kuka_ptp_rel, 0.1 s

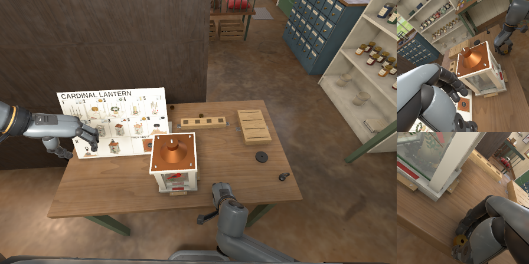R joints -8 33 -62 109 -28 -60 74, 349 -67 867, -1 0 -100, 100 6 -1, 16, tips 17 29 124, 25 61 125, 6 62 125, -13 41 58. L joints 94 124 -122 120 -47 46 104, 388 331 1166, -1 0 -100, -50 87 1, 45, tips 17 -16 123, 26 -77 125, 6 -77 125, -13 -40 66. Torso joints 853. Base. Head 1 53. Camera 128 4 1599, 60 1 -80, 2 -100 0

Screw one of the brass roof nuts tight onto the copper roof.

R: PTP_REL {A1 0.27, A2 -0.27, A3 -0.01, A4 -0.26, A5 0.26, A6 -0.17, A7 -0.18}
R: GRIP(1.0)
R: SET_middle({middle_x 0.0, middle_y -1.4, middle_z -1.0})
R: SET_ring({ring_x -0.1, ring_y 0.8, ring_z -1.4})
L: PTP_REL {A1 0.03, A2 -0.56, A3 -0.28, A4 -0.62, A5 0.54, A6 -0.07, A7 -0.46}
SET_base({forward -14.1, left 0.3, turn_left -2.58})
